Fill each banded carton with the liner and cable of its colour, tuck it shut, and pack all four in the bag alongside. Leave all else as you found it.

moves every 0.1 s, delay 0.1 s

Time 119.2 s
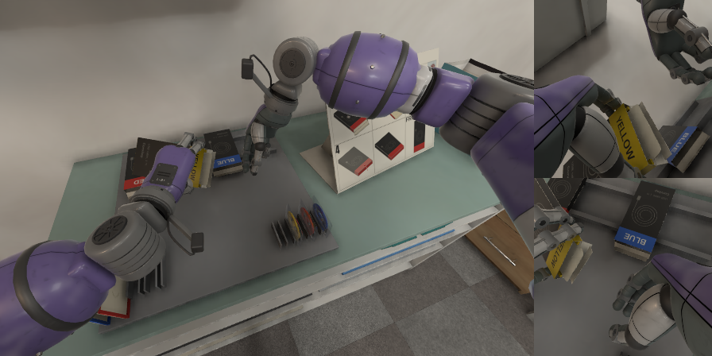C550 R494584329483572432463559572018t515531624i524563625m507563625r490540566e579540311 L461584331492571570482568429085t515502625i523401626m507402625r490457556e399572235 E481549

R507500495505483507500
R508501494505483506500
R508500494506483507500
R508500494506483507500
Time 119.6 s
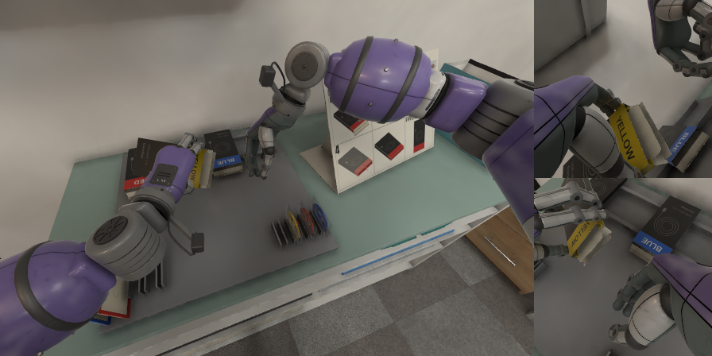C550 R498584327493576435440549563018t515531624i524563625m507563625r490540566e583541309 L461585331492571570482568429085t515502625i523401626m507402625r490457556e399572235 E481549

R508500493505483507500
R507500493505483507500 Lt501492501m499505501
R508500494505483506500
R508500494505484506500
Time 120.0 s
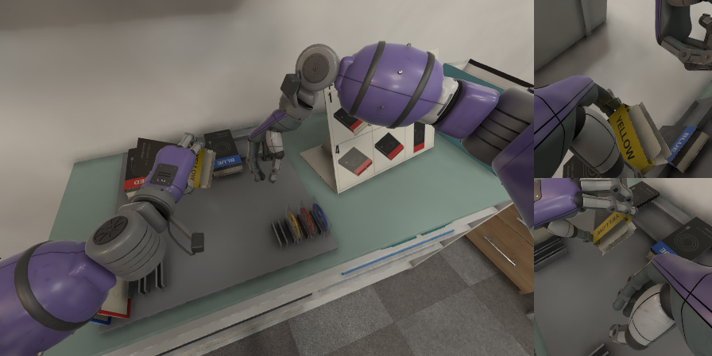C550 R502584324501581441421536549018t515531624i524563625m507563625r490540566e587543307 L461585331492571570482568429085t515501625i523401626m506402625r490457556e399572235 E481549

R508500493505484507500
R508500493505483507500 Lt499493501m500505500
R508499493505482507500
R508500494505483507500e506499497
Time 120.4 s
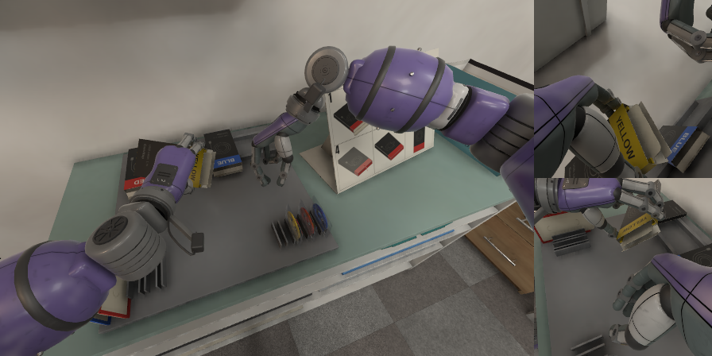C550 R505584322506586449408525530018t515531624i524563625m507563625r490540566e590544305 L461584331492571570482568429084t516501625i523401626m506403626r490457556e399572235 E481549

R509501494506483507500
R509500493506483507500
R508500492505483506500
R509500493505483506500
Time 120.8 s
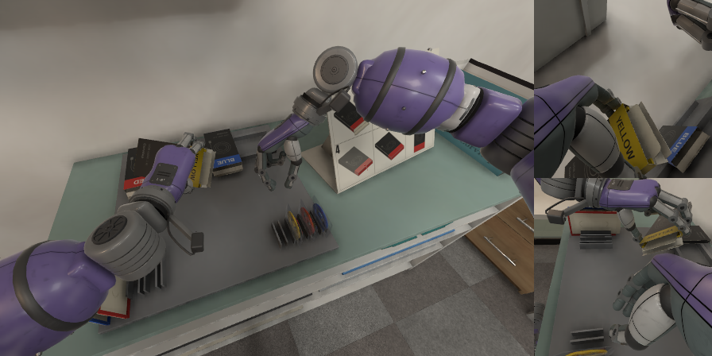C550 R509584319509591459401513508018t515531624i524563625m507563625r490540566e592544303 L461584330492571570482568429084t516501625i523401626m506403626r490457556e399572235 E481549

R509500494505483507500
R508503494505484506500
R507507494505485506500
R506510495503489504500 Lt498493501m500504500
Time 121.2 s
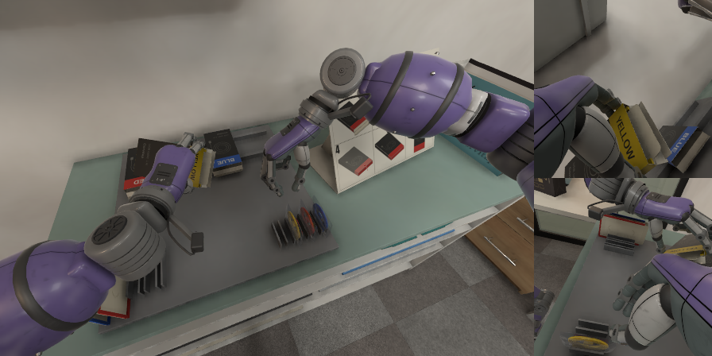C550 R512585317509595469401504484018t515531624i524563625m507563625r490540566e594545301 L461584331492571570482568429084t516501625i523401626m506403626r490457556e399572235 E481549

R504513497502493503500
R502513499501496502500
R501511499
R501507499500499500500
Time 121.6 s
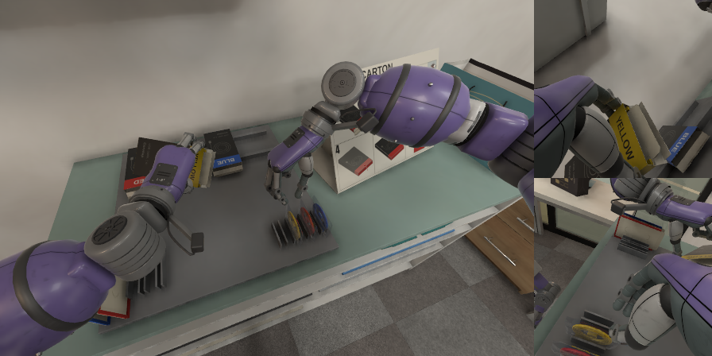C550 R514590315508596473404500472018t515531624i524563625m507563625r490540566e595547300 L461584330492571570482568429085t514501625i523401626m506402626r490457556e399572235 E481549

hold
hold
Lt501493501
hold
R500504501
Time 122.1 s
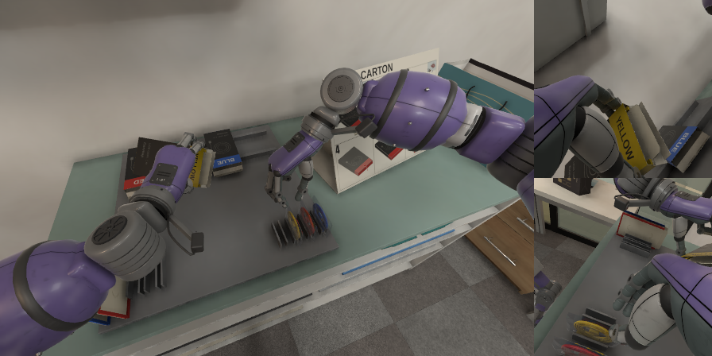C550 R515592315508596473404500471018t515531624i524563625m507563625r490540566e595548299 L461584330492571570482568429085t514501625i523401626m506402626r490457556e399572235 E481549

R500509501
R500514501
R500516501
R500517500
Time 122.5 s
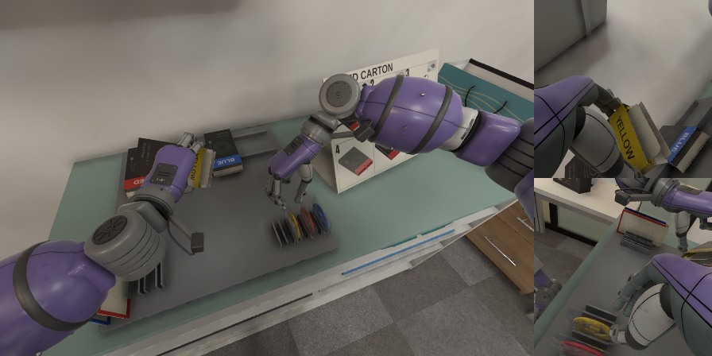C550 R515595315508596473404500471018t515531624i524563625m507563625r490540566e595549299 L461584330492571570482568429085t515501625i523401626m506402626r490457556e399572235 E481549

R501515500501500500500e500501499
R500510500
R500507500
hold
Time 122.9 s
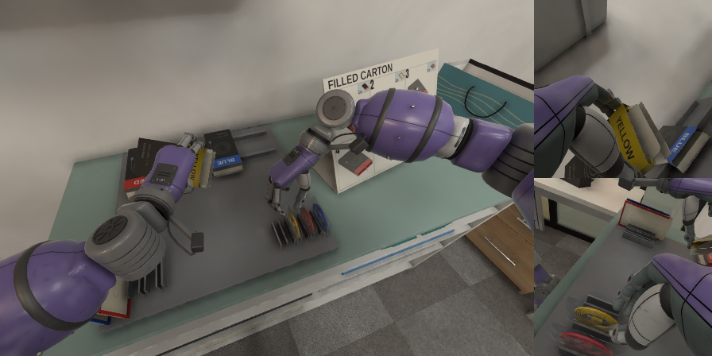C550 R515601316508596474404500471018t515531624i524563625m507563625r490540566e595551299 L461584331492571570482568429085t515501625i523401626m506402626r490457556e399572235 E481549

hold
hold
Rt500504500i500495500m500496500
hold
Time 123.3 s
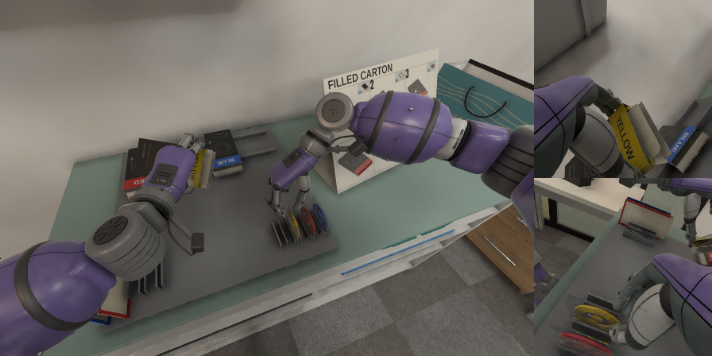C550 R515602316508596474404500471017t515531624i524563625m507563625r490540566e595551299 L461584331492571570482568429085t515501625i523401626m506402626r490457556e399572235 E481549

Ri500495500m500496500
Rt500503500i500495500m500496500
Rt500503500i500495500m500496500
Rt500503500i500494499m500495500
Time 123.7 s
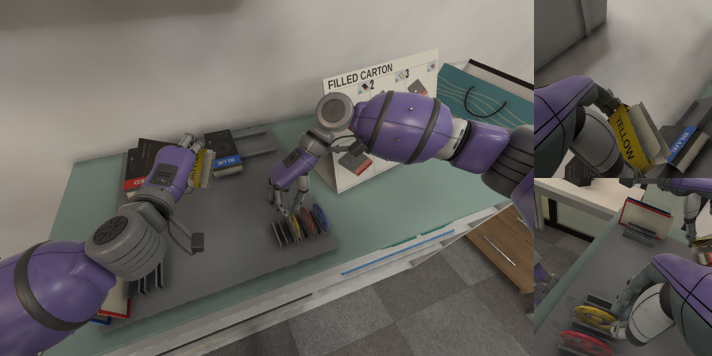C550 R515602316508596474404500471007t515535624i524557626m507558625r490540566e595551299 L461584331492571570482568429085t515501625i523401626m506402626r490457556e399572235 E481549

Rt500501500i500498499m499500500
Rt501509497i499496498m499497498r500500499
Rt502518493i498493497m499494496r500500497
Rt502522491i497490496m500491495
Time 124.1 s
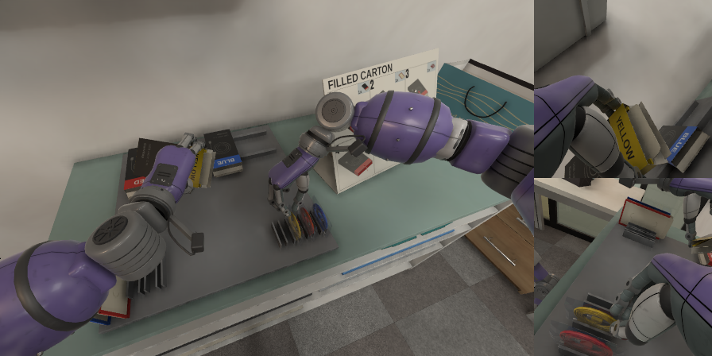C550 R515602316508596474404500471005t515536624i524555625m506556625r490540565e595551299 L461584331492571570482568429085t515501625i523401626m506402626r490457556e399572235 E481549

Rt502520492i497489496r500500497
Rr500500497
Rm499491496
Rr500500497
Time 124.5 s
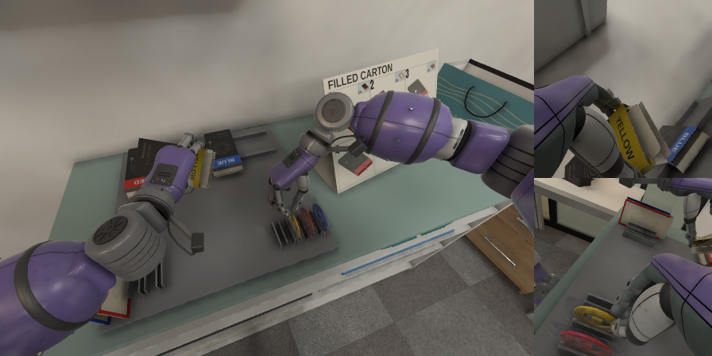C550 R515602316508596474404500471004t515537624i523555626m507556624r490540561e595551299 L461584331492571570482568429085t515501625i523401626m506402626r490457556e399572235 E481549

hold
Rt502518493r500501497 Lt499487501i500505501m500507500r500500501
R500499500 Lt499482501i500508502m500510500
R500494500 Lm500510499
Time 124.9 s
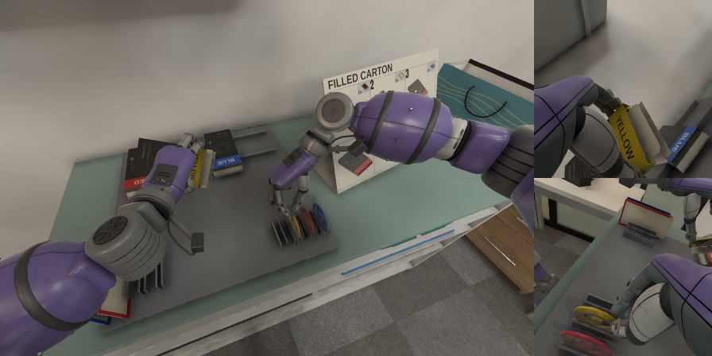C550 R515602316508596474404500471004t515537624i523555626m507556625r490541558e595551299 L461584331492571570482568429083t515500626i523401626m506402626r490457556e399572235 E481549

R500487500t502517494i498490496m499492497r500501499 Li500508501r500500499
R500478500 Lt501483500
R500468500500501499500r500501499 Lt501483501
R500465501499502498500r500501499
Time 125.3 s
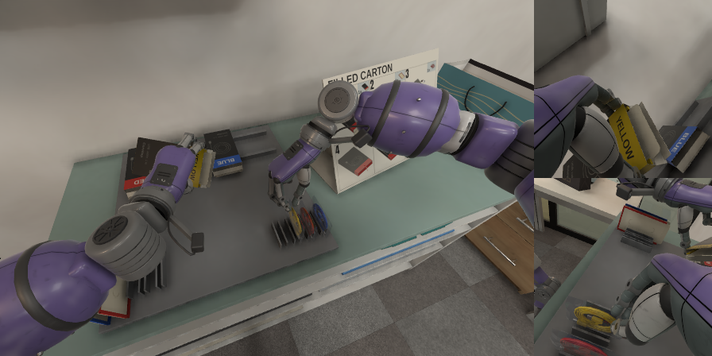C550 R515595316508596474404500471004t515536624i523555626m506555625r490542556e595549299 L461584331492571570482568429082t515500625i523403626m506403625r490457556e399572235 E481549

R499466502498505497500i499490496m500493496
R497475502497508496500
R496483503497512495500
R496491503497515494500
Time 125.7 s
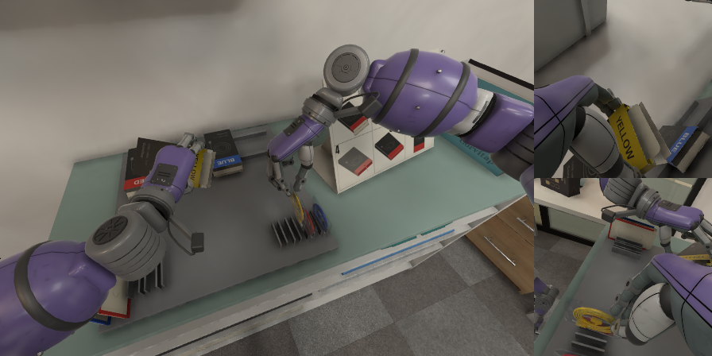C550 R514583316510595470402504480004t515536624i524554625m507556625r490543555e595545301 L461584331492571570482568429082t515500625i523403626m506403625r490457555e399572235 E481549

R496496504496516493500
R496498504495517492500e499493503
R496499504496517492500
R496499504496517492500
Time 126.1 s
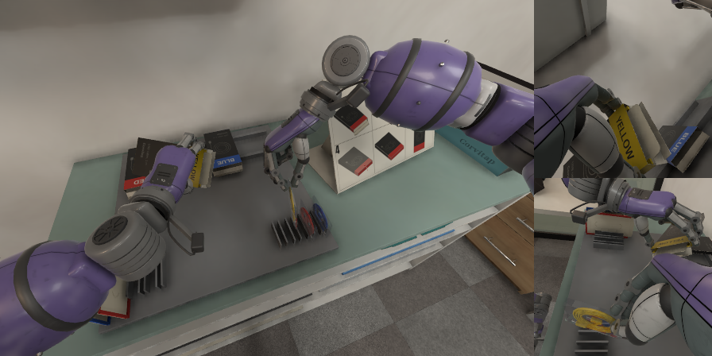C550 R512581317512592462401514504004t515536624i524554625m507556625r490543555e595542302 L461584330492572569482568429082t515500625i523403626m506403625r490457555e399572235 E481549

R496499503496517492500
R496499503496517493500
R496498504496517493500
R496498504496516492500
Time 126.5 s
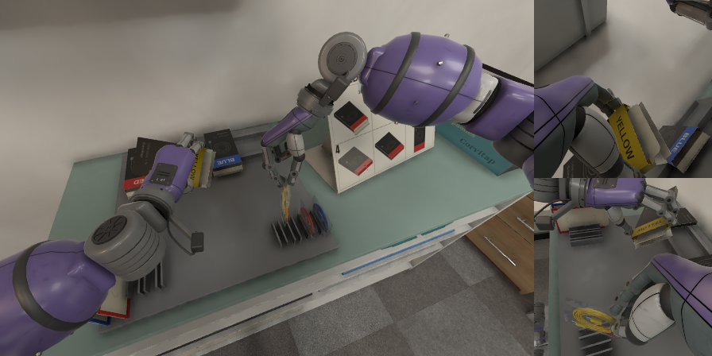C550 R511580318511588454407526527004t515536624i524554625m507556625r490543555e594541303 L461584330492571570482568429082t515500625i523403626m506403625r490457555e399572235 E481549

R496499504496517492500
R495499504496517492500
R496498504496517492500
R496499503496516492500
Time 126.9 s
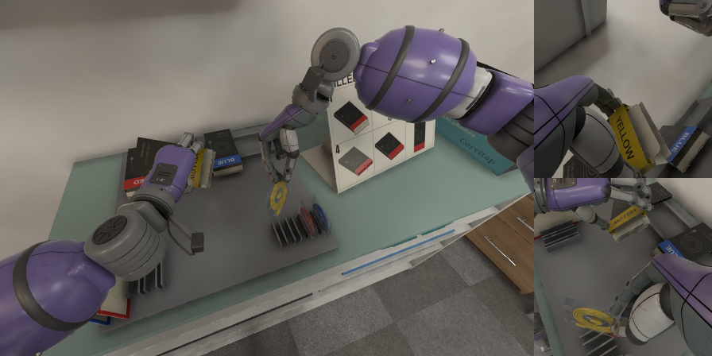C550 R509579320509583445421539547004t515536624i524554625m507556625r490543555e592539304 L461584330492571570482568429082t515500625i523403626m506403625r490457555e399572235 E481549

R496499503496517493500
R496498503496517493500
R497499504496516492500e495493504
R497499504496517492500 Lt502483501i499507501
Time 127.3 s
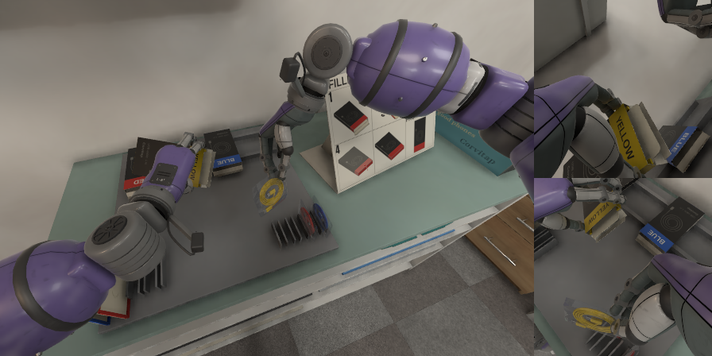C550 R507578321503579439439550561004t515536624i524554625m507556625r490543555e589538306 L461584330492571570482568429082t515500625i523403626m506403625r490457555e399572235 E481549

R497498504496517492500
R497499503496516492500
R496498503496517492500
R496498503496517492500
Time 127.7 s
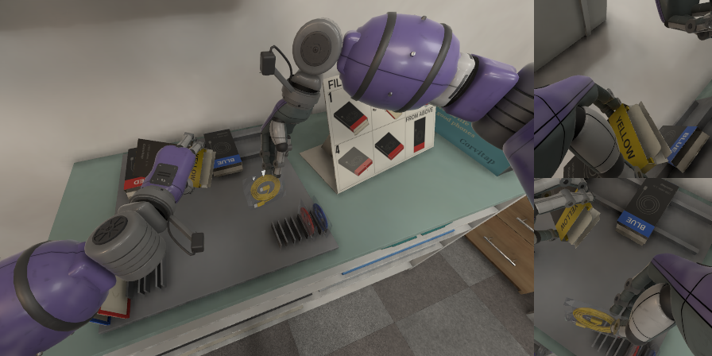C550 R505578322496575434462561570004t515536624i524554625m507556625r490543555e586536308 L461584331492571570482568429082t516500625i523403626m506403625r490457555e399572235 E481549

R497499503496516492500
R497499503496516493500 Lt499483501m500509500
R496499503496517493500
R497498503496517492500
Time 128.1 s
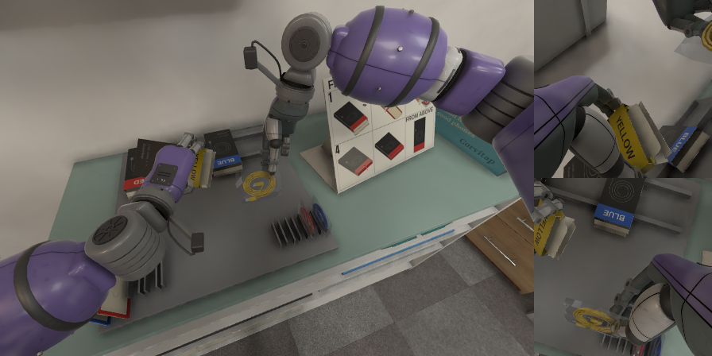C550 R503577324488571431487568572004t515536624i524554625m507556625r490543555e583535310 L461584331492571570482568429082t516500625i523403626m506403625r490457555e399572235 E481549

R497498503496517492500
R496498503496516492500
R496499503496516492500e489493505
R493499503496514493500
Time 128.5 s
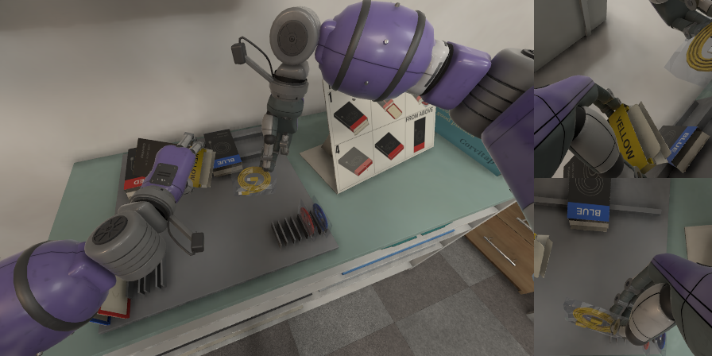C550 R502576325479569431513572568004t515536624i524554625m507556625r490543555e579534312 L461584331492571570482568429082t515500625i523403626m506403625r490457555e399572235 E481549

R489499504497512495500
R485499504498508497500
R483499505499504498500
R484500505500502499500
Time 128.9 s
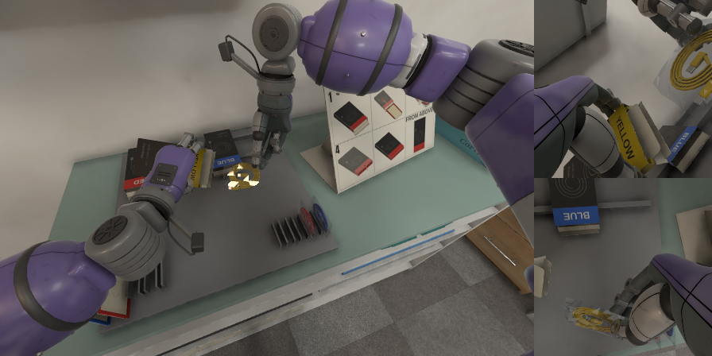C550 R495576327473568432529573561004t515536624i524554625m507556625r490543555e571532315 L461584331492571570482568429082t515500625i523403626m506403625r490457555e399572235 E481549

R488500503
R493500502
R497500501
Rt503518493
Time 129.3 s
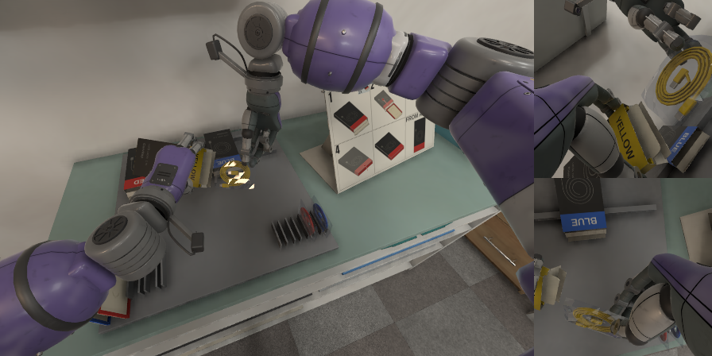C550 R492576328472568432530573561004t515536624i524554625m507556625r490543555e567532316 L461584331492571570482568429082t515500625i523403626m506403625r490457555e399572235 E481549

hold
hold
R497500501500501498500 Lt499483500i500506501
R493499502501502497500
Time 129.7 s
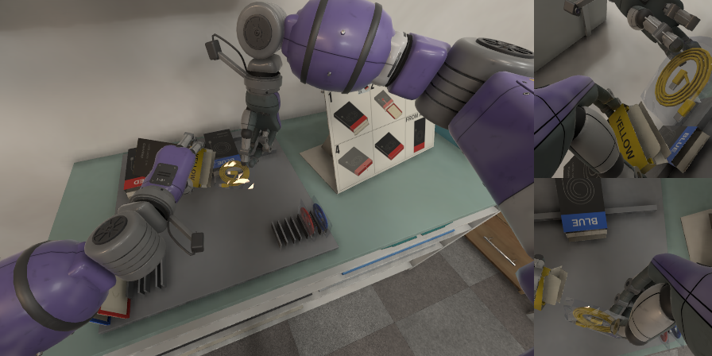C550 R492576328472568432530573561004t515537624i525554625m507556625r490543555e567532316 L461584331492571570482568429082t515500625i523403626m506403625r490457555e399572235 E481549

R491501504501503497500
R492503505501502497500
R493504505
R493503505
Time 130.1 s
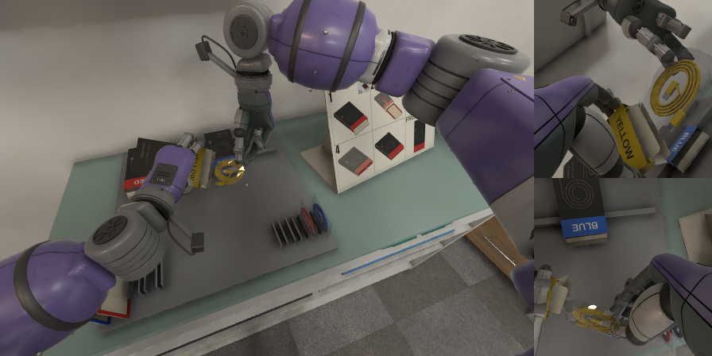C550 R488577330473570434535571561004t515537624i525554625m507556625r490543555e563531317 L461584331492571570482568429082t515500625i523403626m506403625r490457555e399572235 E481549

R493502504
R493501503500499501500
R495499504500499502500
R498497505
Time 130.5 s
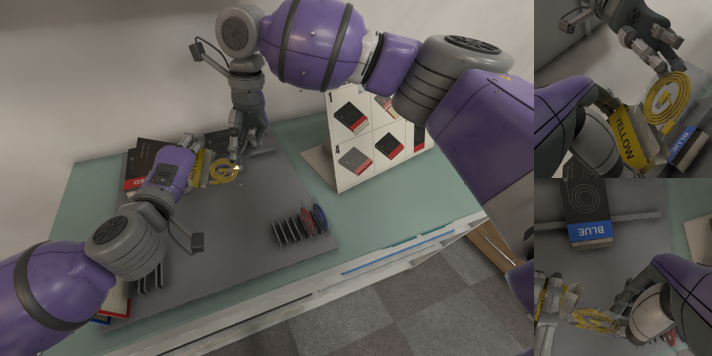C550 R485577332474570434534571561004t515537624i525554625m507556625r490543555e559531317 L461584331492571570482568429082t515500625i523403626m506403625r490457555e399572235 E481549

R500498503501501503500
R501501500501503505500
R501503498501505507500
R500504497502506508500
